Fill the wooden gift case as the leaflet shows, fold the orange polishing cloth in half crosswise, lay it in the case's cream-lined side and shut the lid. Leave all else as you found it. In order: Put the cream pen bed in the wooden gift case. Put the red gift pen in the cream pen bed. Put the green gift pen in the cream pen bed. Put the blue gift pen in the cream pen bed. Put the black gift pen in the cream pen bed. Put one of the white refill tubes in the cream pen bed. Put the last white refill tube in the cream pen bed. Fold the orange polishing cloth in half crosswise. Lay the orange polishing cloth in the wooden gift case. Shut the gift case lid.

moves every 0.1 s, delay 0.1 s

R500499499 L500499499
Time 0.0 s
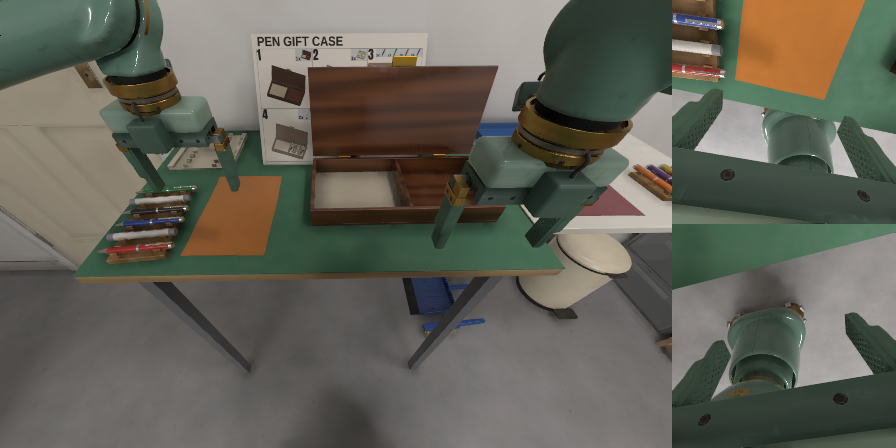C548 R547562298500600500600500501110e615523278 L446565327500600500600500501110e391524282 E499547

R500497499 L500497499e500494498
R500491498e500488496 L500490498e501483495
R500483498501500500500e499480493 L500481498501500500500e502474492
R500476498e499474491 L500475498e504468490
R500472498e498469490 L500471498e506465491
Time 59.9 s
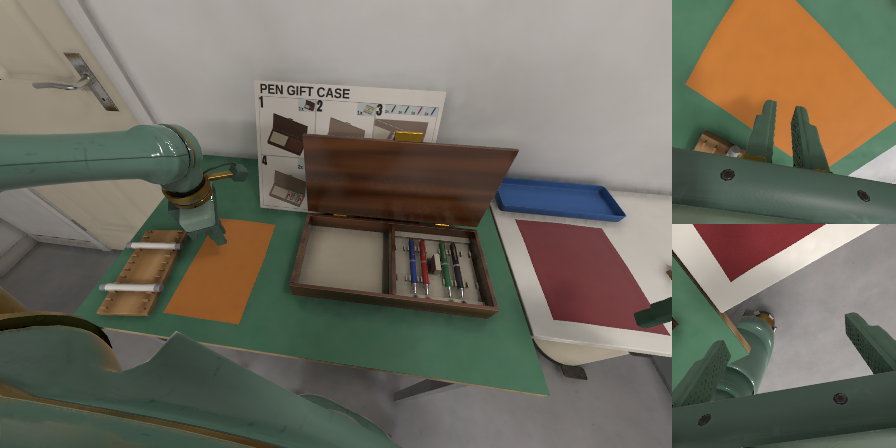C552 R623592269500600500592500460110e632525199 L433610325500600502527502404016e373539286 E523552

L435502505499516501500
L436502505499516500500
L439502504499515500500e492495469
L451502503499512501500e495499479
L466501502500508501500e498500488
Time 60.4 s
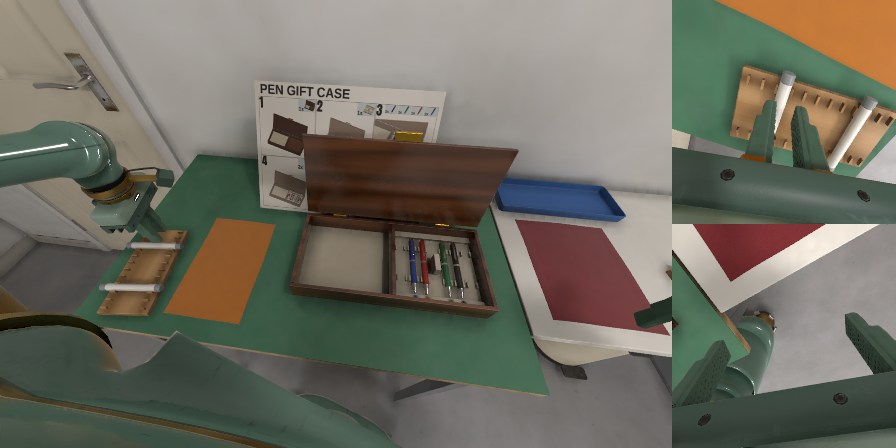C552 R623593269500600500592500460110e632525199 L399612329501600500499500400016e367535268 E523552

L483500501500505501500
hold
hold
L500500500
L500501500500500500510
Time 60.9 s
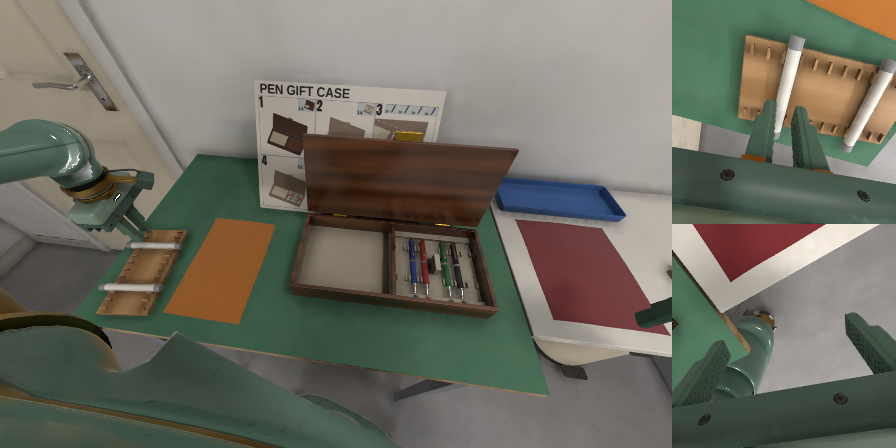C552 R623592269500600500592500460110e632525198 L396612329500600500496500400016e367534266 E523552

L501508500
L501516499500499500500
L500520499
L499520499
L500517499
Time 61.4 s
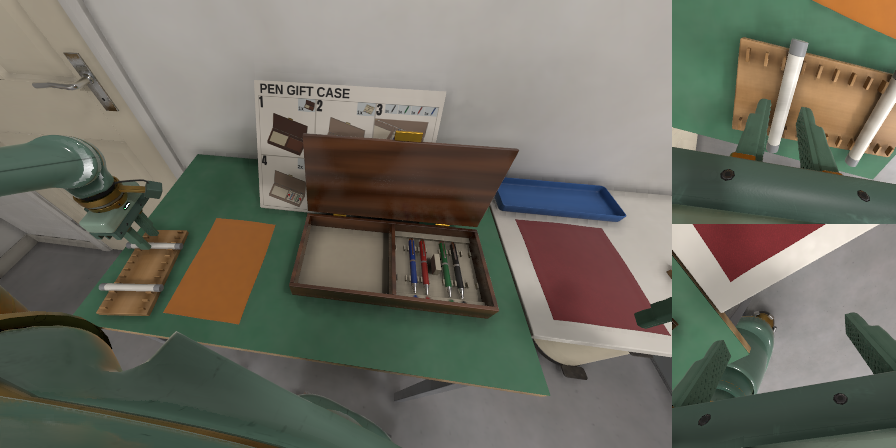C552 R623592269500600500592500460110e632525198 L396620329500600500497500400026e367535269 E523552

L501514500
L500507500
hold
L500500499
hold
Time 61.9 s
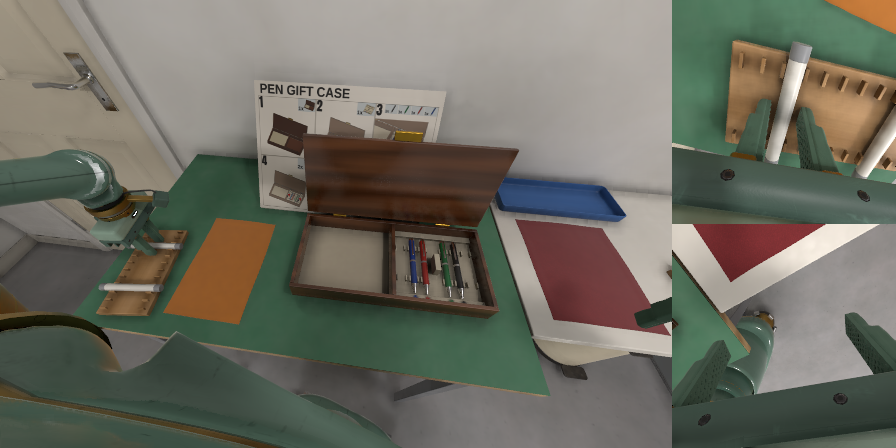C552 R623592269500600500592500460110e632525198 L396624329500600500497500400026e367536270 E523552

L500500500500500500483
hold
hold
hold
L500497500
L500487500500500500494
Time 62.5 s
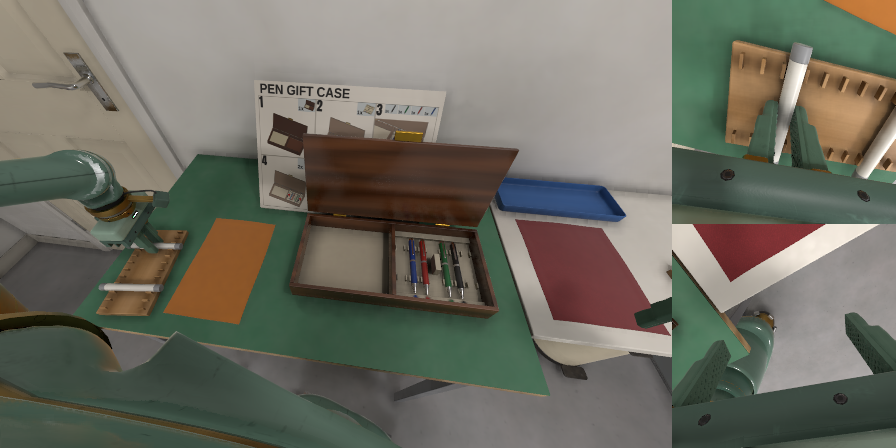C552 R623592269500600500592500460110e632525198 L397624329500600500497500400014e367536270 E523552

L503476499
L518470497500496500500e499499495
L535472496499491500500e501503505
L551481496499488500500
L562491495498485500504
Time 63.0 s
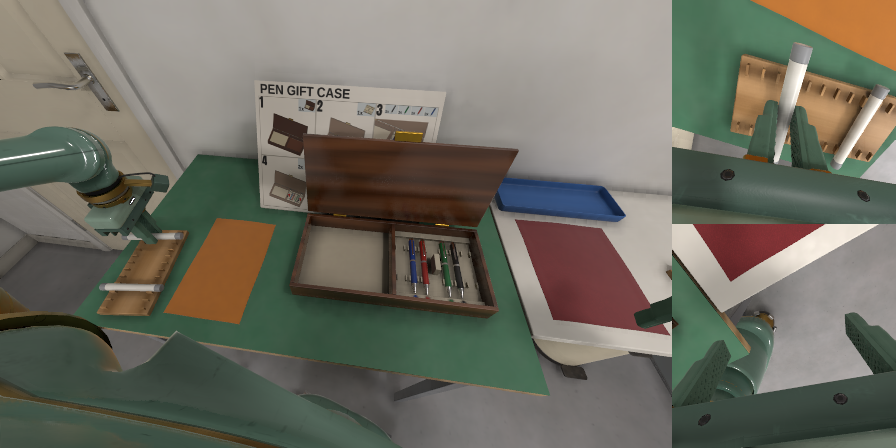C552 R623592269500600500592500460110e632525199 L407611328500600500506500400014e368536272 E523552

L567496494498484499500
L567497493498484499500
L567497493499484499500
L567497493499484499500
L567497493499484498500e537512550
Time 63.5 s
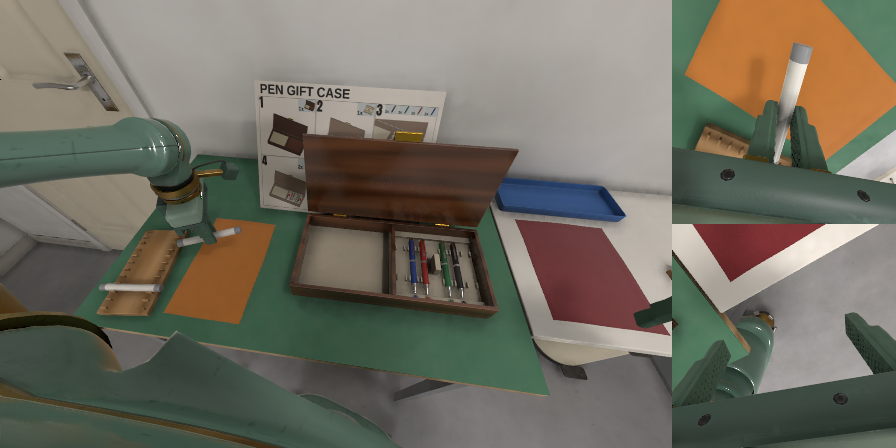C552 R623592269500600500592500460110e632525199 L443609324501600497535497406014e380542297 E523552

L566497493499484498500e542508548
L565497493499484498500
L566497493499484498500
L567498493499483498500
L567498493499483498500
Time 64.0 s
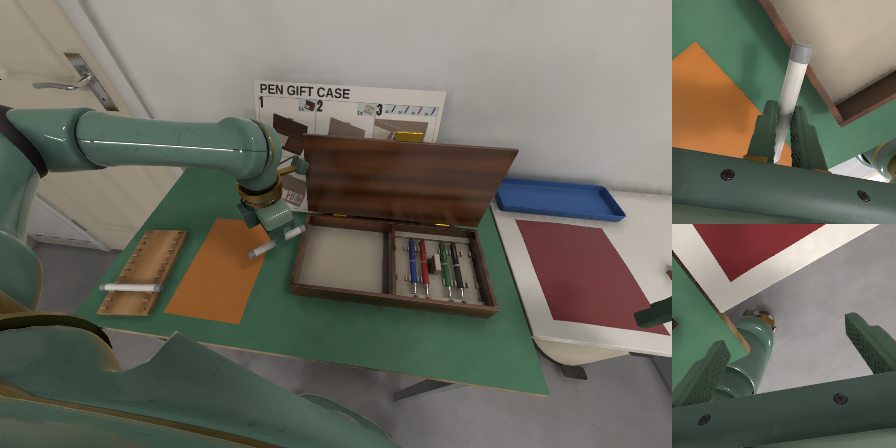C552 R623592269500600500592500460110e632525199 L479608319503600495561494421014e408546321 E523552

L567498494499484498500
L566498494499484498500
L566499494499483497500
L567499495500483497500
L567500495500484497500
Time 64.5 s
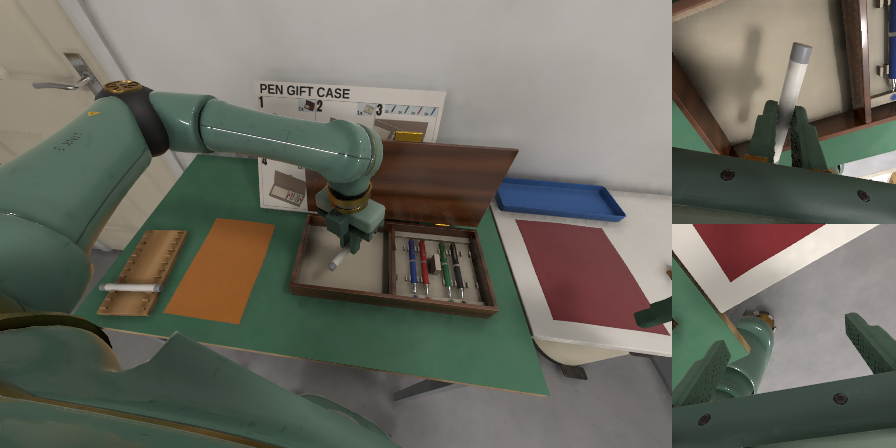C552 R623592269500600500592500460110e631525199 L515607315507600494582491443014e444546330 E523552

L567500495500484497500
L566500496500484497500
L566501497500483497500
L566502498501483497500
L562502498501485497500
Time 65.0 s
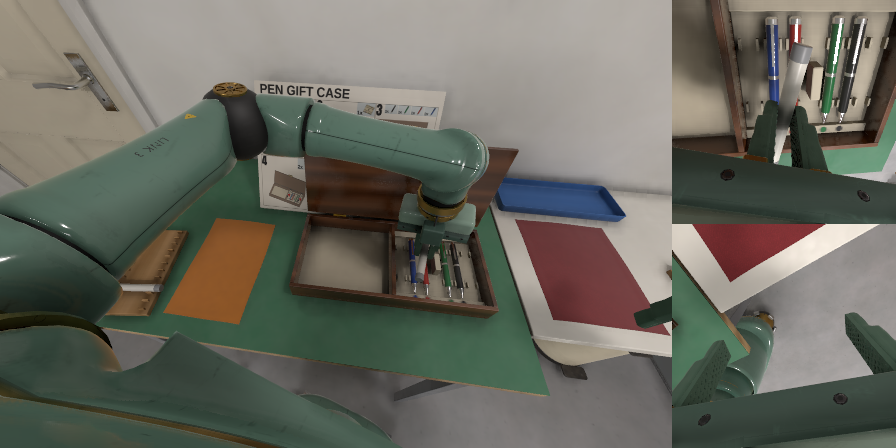C552 R623592269500600500592500460110e632525199 L552608312511599496595489471014e477546322 E523552

L549501499501488497500
L535500500501491498500
L518500501
L505500502500498499500
L499500503500499499500
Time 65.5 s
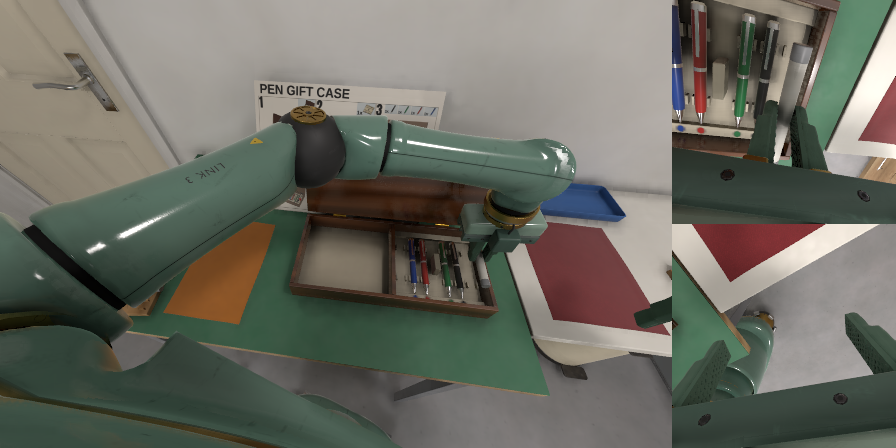C552 R623592269500600500592500460110e631525199 L572608310513599498598487486014e492547313 E523552

hold
L499501501
L499510502
L500519503500499500500
L501521502
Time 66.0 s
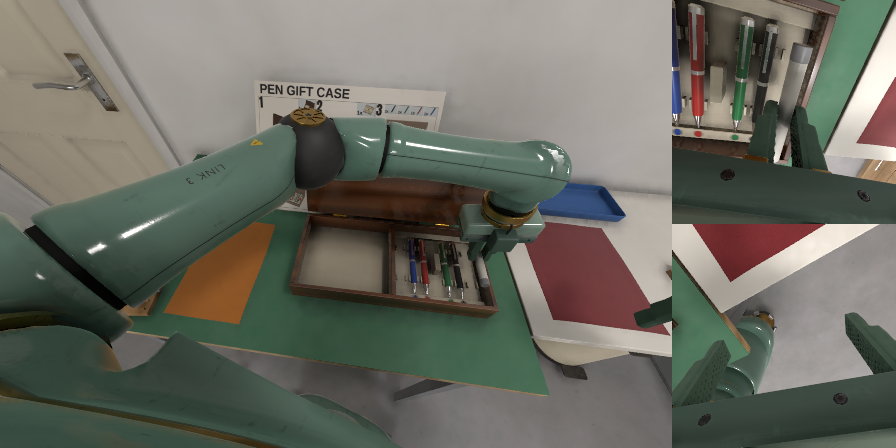C552 R623592269500600500592500460110e631525199 L572612311514599498598486487014e492549312 E523552

L502519500
L502515499
L501511499
L500506500
hold
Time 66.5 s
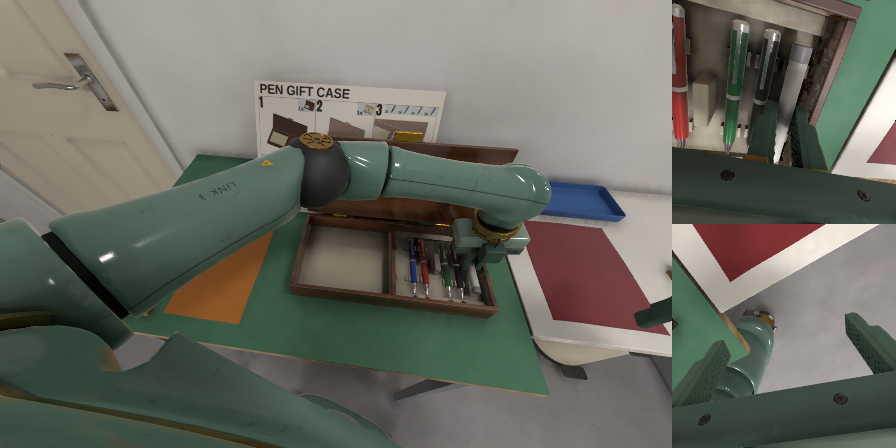C552 R623592269500600500592500460110e631525199 L573620311514599498598486488014e493554310 E523552

hold
hold
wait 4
L499499500500500500510
L499499500500500500503
L500497499
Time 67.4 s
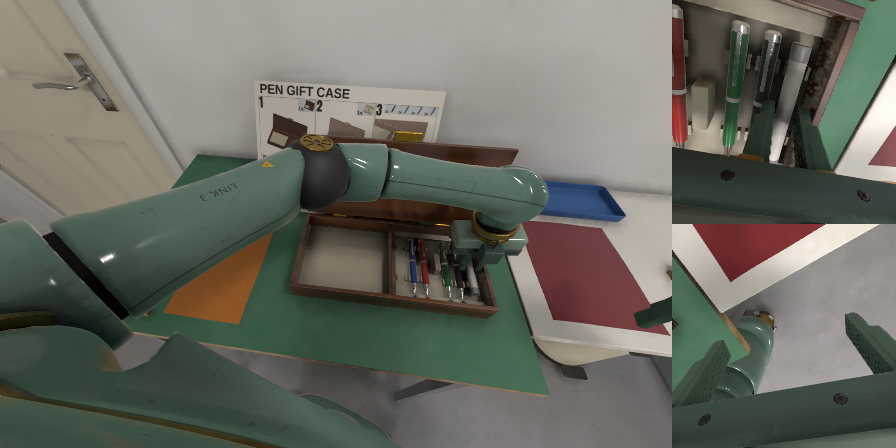C552 R623592269500600500592500460110e632525199 L572620312514599498598486488019e493554311 E523552

L500494499
L498484500
L495472500
L484467500500503500500
L466472500500507501500
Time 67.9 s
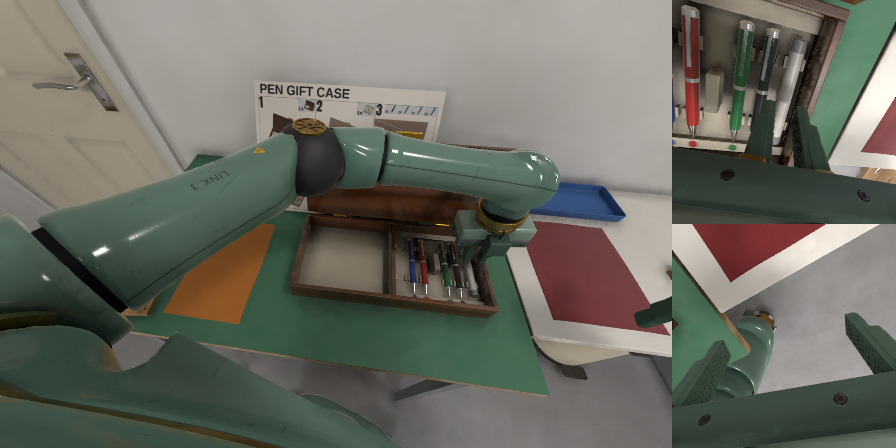C552 R623592269500600500592500460110e631525199 L567608312514599498598486484017e489548315 E523552

L449482500500510501500
L438493501500513502500
L433500501500514502500
L432503501499515502500
L432504502499515503500
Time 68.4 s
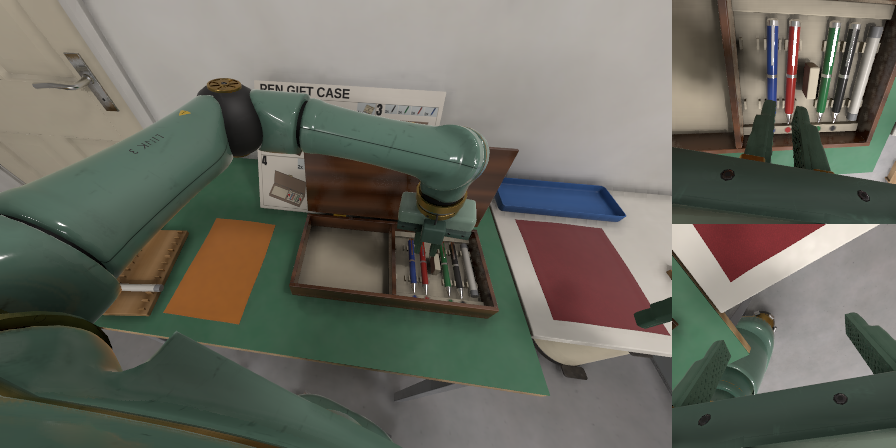C552 R623592269500600500592500460110e631525198 L537606312512599496592487463017e459545328 E523552

L432504502500515503500
L432504502500515503500
L432504502500515503500e437506494
L432504502500515502500
L432505502501515502500
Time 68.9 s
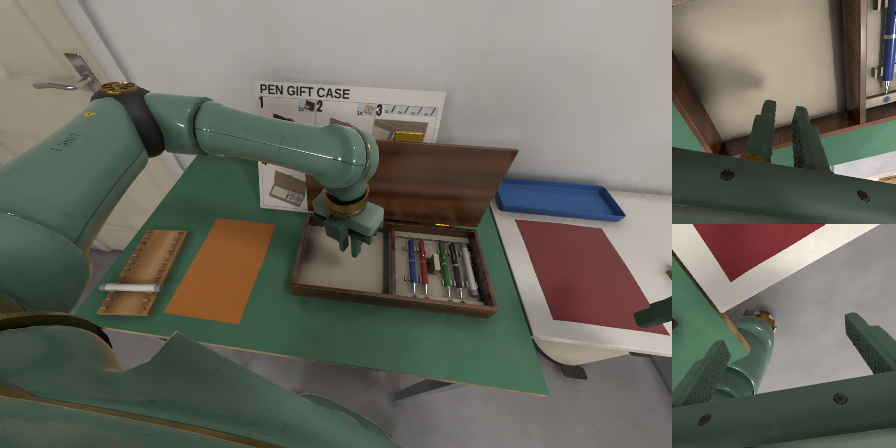C552 R623593269500600500592500460110e632525199 L501608315508600495579490439017e424547327 E523552

L432505502501515503500
L432504501500515503500
L432504500500516502500
L432504499501516502500
L432504497501516502500
